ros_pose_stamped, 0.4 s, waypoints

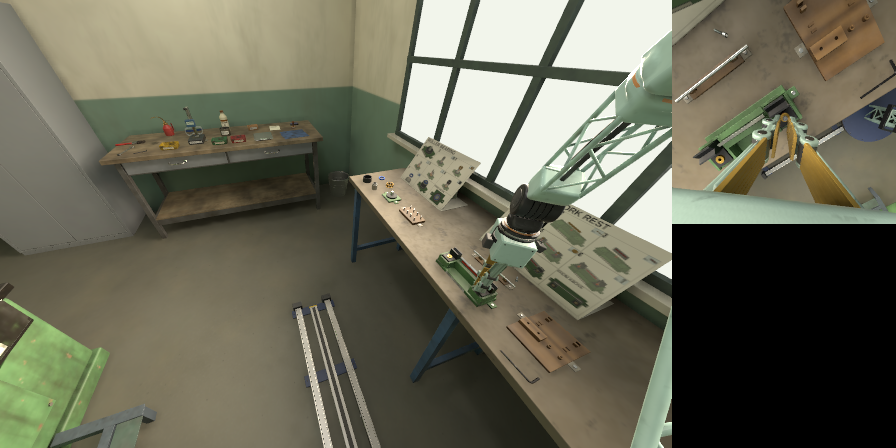R 715 47 77, 0 0 -100, -99 -10 0, 14. Base. Camera 55 253 728, 68 38 -63, 49 -87 0
pose: {position: {x: 0.7147, y: 0.0474, z: 0.0773}, orientation: {x: -0.742, y: 0.670, z: 0.000, w: 0.001}}
gripper: {position: 0.0139}
base: {forward: 0.0000, left: 0.0000, turn_left: 0.000}

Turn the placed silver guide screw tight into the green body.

pose: {position: {x: 0.7067, y: 0.0452, z: 0.0793}, orientation: {x: -0.914, y: 0.407, z: 0.001, w: 0.002}}
gripper: {position: 0.0233}
base: {forward: -0.0001, left: 0.0001, turn_left: 0.000}
